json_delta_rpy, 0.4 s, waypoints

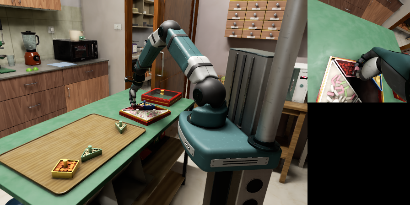R 308 -556 56, -3 32 -95, 24 -92 -32, 6, tips 16 36 124, 22 61 125, 4 53 125. Base. Camera 354 680 519, -13 -93 -34, -99 12 4

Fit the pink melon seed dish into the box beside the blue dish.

{"arm": {"position": {"x": -0.1, "y": 0.0, "z": 0.5}, "rotation": {"roll": 0.6, "pitch": 0.2, "yaw": 0.1}, "grip": 0.09, "thumb": {"thumb_x": 0.1, "thumb_y": -2.2, "thumb_z": 0.1}, "index": {"index_x": 0.1, "index_y": 2.4, "index_z": 0.2}, "middle": {"middle_x": -0.1, "middle_y": 2.2, "middle_z": 0.0}}, "base": {"forward": 0.3, "left": 0.0, "turn_left": 0.0}}
